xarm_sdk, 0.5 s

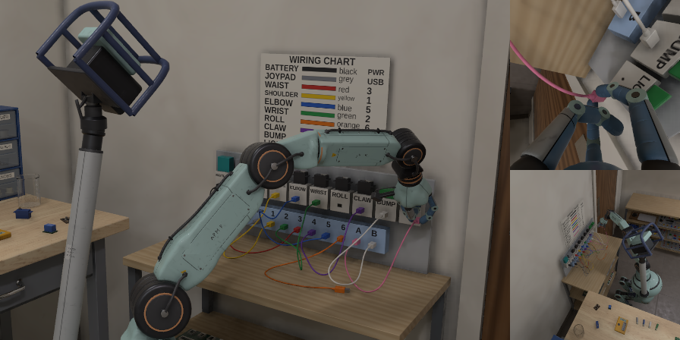R 592 -355 179, 53 0 -85, 85 -1 53, 21, tips 0 28 101, 13 3 142, -13 3 142. Base. Camera -941 -800 652, 83 51 -22, 53 -85 1
arm.set_servo_cartesian([591.7, -354.7, 178.7, 147.8, -0.4, 89.6])
arm.set_gripper_position(124)
arm.move_thumb(0.0, 28.4, 100.8)
arm.move_index(12.9, 2.7, 141.7)
arm.move_middle(-13.2, 3.1, 141.9)
base.move(0.0, 0.0, 0.0)

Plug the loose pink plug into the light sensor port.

arm.set_servo_cartesian([594.2, -346.1, 175.0, 147.7, -0.3, 89.5])
arm.set_gripper_position(36)
arm.move_thumb(0.0, 28.3, 100.8)
arm.move_index(-4.7, 0.3, 131.8)
arm.move_middle(3.8, 1.0, 132.9)
